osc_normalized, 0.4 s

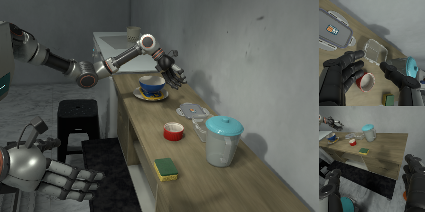R 525 -412 329, 57 70 -43, 72 -68 -15, 126, tips 0 -75 145, 23 74 147, 0 74 147, -23 74 147. L 773 418 204, 70 -19 -68, 40 -68 61, 32, tips 0 26 145, 23 -24 147, 0 -24 146, -23 -24 147. Base. Camera 698 -920 717, -1 90 -43, 100 5 7

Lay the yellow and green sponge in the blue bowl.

[0.000, 0.000, 0.000, 0.000, 0.000, 0.000, -1.00, 0.000, 0.000, 0.000, 0.000, 0.000, 0.000, 0.000, 0.000, 0.000, 0.000, 0.000, 0.000, 0.000, 0.000, 0.000, 0.000, 0.000, 0.000, 0.50, 0.000, 0.000, 0.000, 0.000, 0.000, 0.000, 0.000, 0.000, 0.000, 0.000, 0.000, 0.000, 0.000, 0.000, 0.000]
